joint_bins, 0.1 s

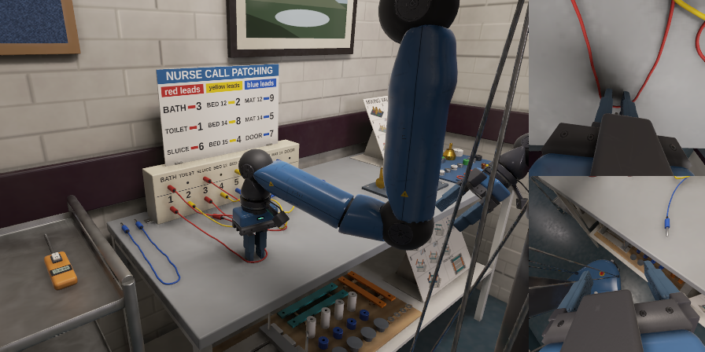R joints -24 -17 129 40 -94 -62, 285 34 882, -6 68 -73, 100 9 0, 94. L joints 70 -10 117 1 -105 -32, 187 491 793, 3 3 -100, 60 -80 0, 18. Torso joints 656. Base. Camera -560 358 1269, 93 14 -35, 15 -99 0

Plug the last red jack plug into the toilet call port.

128 128 128 128 128 128 255 128 129 127 128 128 128 38 128 128 128 128
